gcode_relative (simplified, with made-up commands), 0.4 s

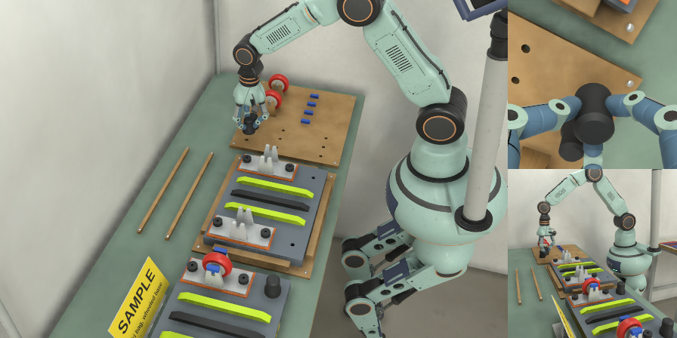R 479 -144 75, 0 0 -100, 97 -26 0, 24, tips 0 -19 145, 18 11 145, -18 11 145. Base. Camera 384 1141 1074, 5 -73 -68, -100 -7 1

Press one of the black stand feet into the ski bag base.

G91 G1 X-65.5 Y58.7 Z57.9 A0.0 B0.0 C0.0 S33.2
